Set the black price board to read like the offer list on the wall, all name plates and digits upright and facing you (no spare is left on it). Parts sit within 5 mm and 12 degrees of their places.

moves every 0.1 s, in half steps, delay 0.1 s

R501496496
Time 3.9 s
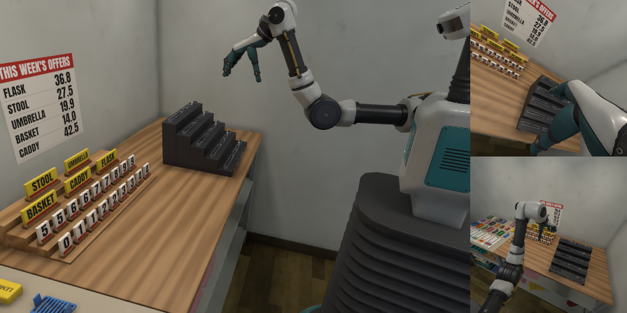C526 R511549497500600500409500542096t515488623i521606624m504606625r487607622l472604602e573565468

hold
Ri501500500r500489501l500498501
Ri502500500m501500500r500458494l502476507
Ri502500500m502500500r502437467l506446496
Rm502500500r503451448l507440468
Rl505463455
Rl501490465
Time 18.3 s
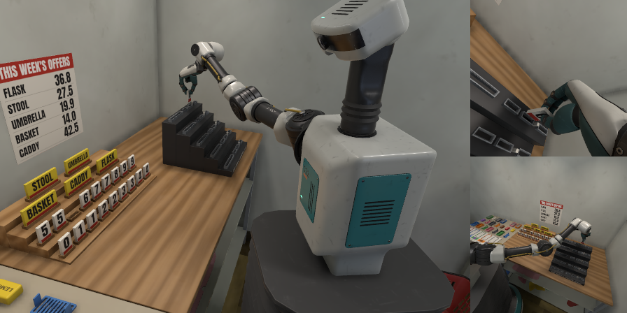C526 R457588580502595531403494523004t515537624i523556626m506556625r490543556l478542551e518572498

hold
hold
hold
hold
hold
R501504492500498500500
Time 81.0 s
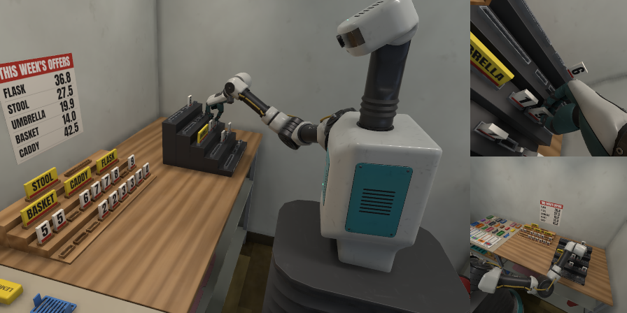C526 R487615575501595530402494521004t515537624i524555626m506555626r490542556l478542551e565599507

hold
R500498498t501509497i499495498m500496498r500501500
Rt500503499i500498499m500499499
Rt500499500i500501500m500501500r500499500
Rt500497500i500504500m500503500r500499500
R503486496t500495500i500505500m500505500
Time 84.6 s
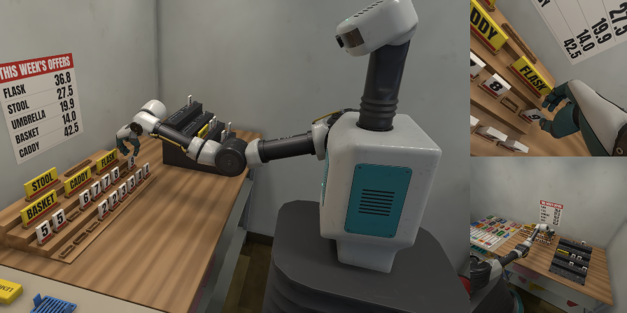C526 R414629501500596528403493524020t515530624i524564626m506564626r490541566l479539559e509601451

R502506498
R502518498t500505500i500494500m500494500
R502526498500500498500
R502522498t500505500i499494500m500494500
R501514496t500505500i499494500m500494500
R503506496t500505500i500494500m500494500
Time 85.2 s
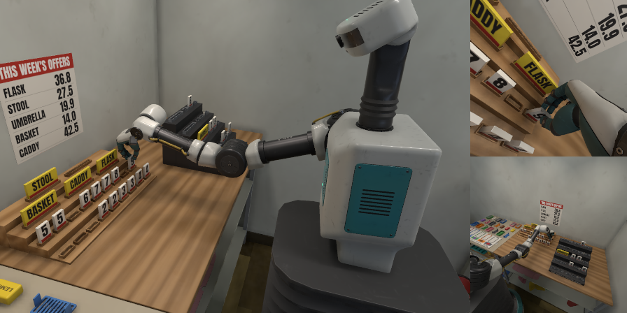C526 R414634501501596528403494524009t515534625i524558626m506558626r490541566l479539559e509602451

R503500496t500500499i500493500
Rt501505498i499498498m500498498
Rt502511496i499497497m499497497r500500498l500500498
R502496498t502515495i499497497m499497497r500500497
R502484498t502513496i499495498m499496498l501500497
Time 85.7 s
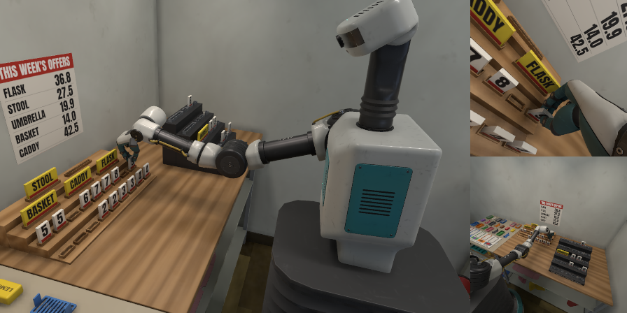C526 R414635501501596528403494524005t515535624i524555625m507555625r490541565l479539559e509602451

R502468498t502511497m500495498r500500497
R506442503r500500497l501501498
R510420510498502498500i498493498m500494497l500500498
R520398524497502495500r500500497l500500498
R530390536497502493500
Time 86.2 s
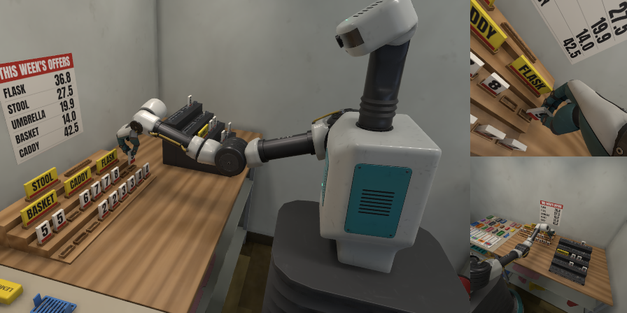C526 R415626502501596528403494524004t515537624i524556626m507556625r490541561l479540555e508599452

R540390546497502493500r500501497l500501498
R549394552495502493500
R556400557495500493500
R562406558497500493500m499495498r500501498l500501498
R568414561499500496500
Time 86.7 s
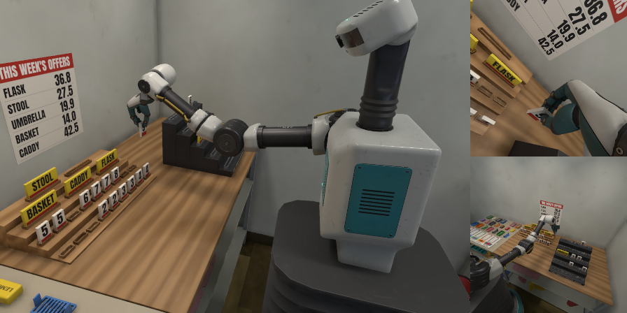C526 R425602514507597525403500525004t515537624i523555626m507555625r490541558l479541553e507588461

R573422567498500498500
R578434574
R579446578
R580464584
R579478590502500500500
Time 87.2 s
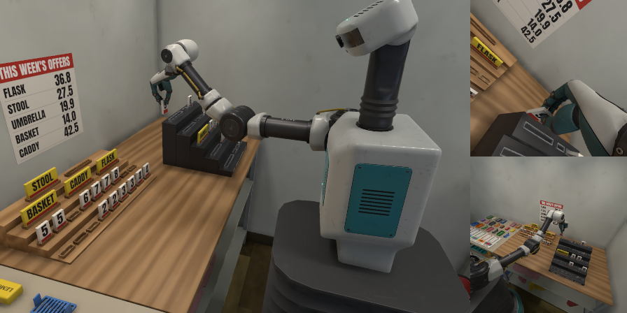C526 R442585531508597524403502525004t515537624i523555626m506555625r490542556l478542551e512581475

R578490596502500502500
R575500597504500503500
R573510597503500505500
R572518595
R576522594503500505500
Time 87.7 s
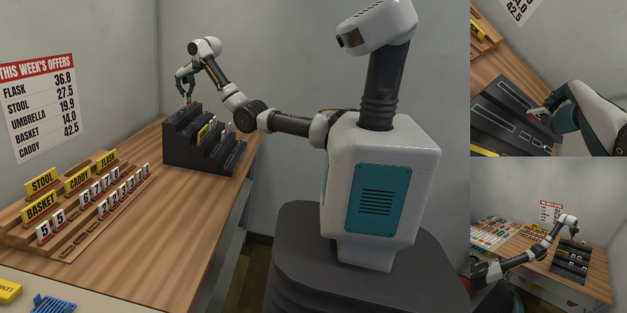C526 R460584555507596525403500525004t515537624i523555626m506555625r490542556l478542551e523580490

R577526590503500505500
R580532586503498505500
R580536582503498505500
R582548574503498505500
R577558565503500507500
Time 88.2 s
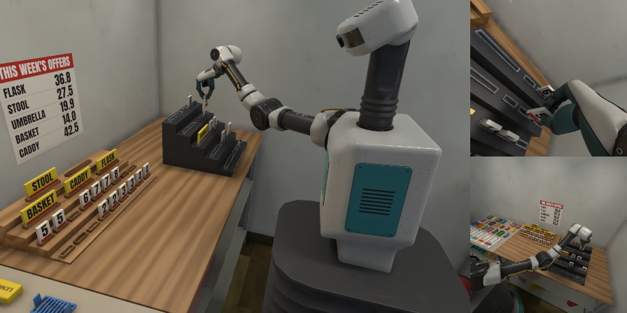C526 R478592578503596527403497524004t515537624i523555626m506555625r490542556l478542551e538581502

R562570548
R543570530502500502500
R522558512
R510538502
R503516494
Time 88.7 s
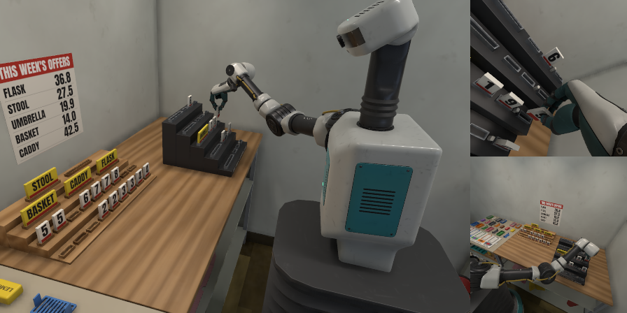C526 R491606589501596528403494524004t515537624i523555626m506555625r490542556l478542551e553588507

hold
Rt501511496i499493497r499501500
R503496496
hold
R503498496500498500500
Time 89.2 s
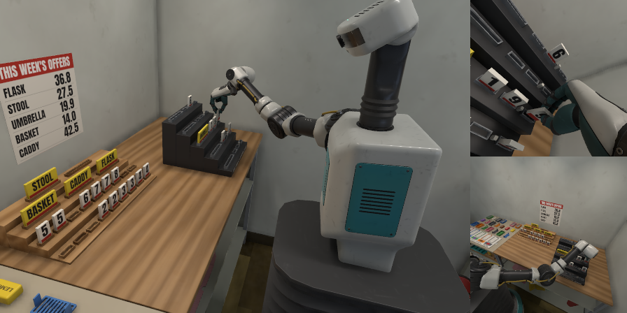C526 R491610590501596528403493524004t514537624i524555625m506555625r490542556l478542551e554589507

R503502496500496498500
R501508496498494498500
R501512496
R501512494
R503510494
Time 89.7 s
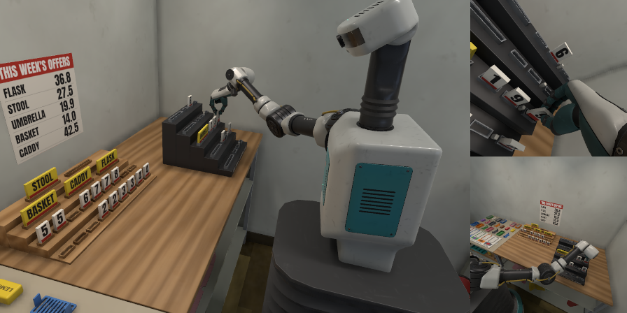C526 R491612590501596528402495521004t514537624i524555625m506555625r490543556l478542551e552588507

R503506494
hold
R503498496
hold
hold
